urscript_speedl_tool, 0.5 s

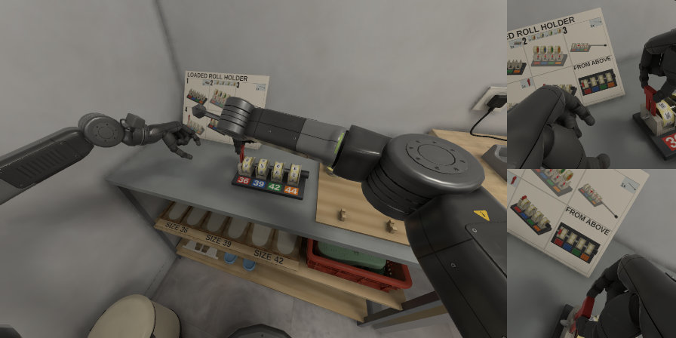R -54 328 475, -17 96 21, 32 -15 94, 15, tips 15 26 124, 15 67 125, 7 46 62, -10 43 56, -22 42 51. L -206 310 446, 51 86 8, -30 26 -92, 26, tips 15 -18 124, 15 -75 125, 7 -43 74, -10 -41 66, -21 -39 60. Base. Camera 1268, -3 67 74, 100 4 0

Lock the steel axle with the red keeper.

speedl(in_tool([-0.012, -0.008, 0.049, 0.00, 0.00, 0.00]), a=5) # right
rq_move(254) # right
set_thumb([0.000, 0.000, 0.000]) # right
set_index([0.000, 0.000, 0.000]) # right
set_middle([0.000, 0.000, 0.000]) # right
set_ring([0.000, 0.000, 0.000]) # right
set_little([0.000, 0.000, 0.000]) # right
speedl(in_tool([0.000, 0.000, 0.000, 0.00, 0.00, 0.00]), a=5) # left
rq_move(188) # left
set_thumb([0.000, 0.000, 0.000]) # left
set_index([0.000, 0.000, 0.000]) # left
set_middle([0.000, 0.000, 0.000]) # left
set_ring([0.000, 0.000, 0.000]) # left
set_little([0.000, 0.000, 0.000]) # left
set_base([0.000, 0.000, 0.000])
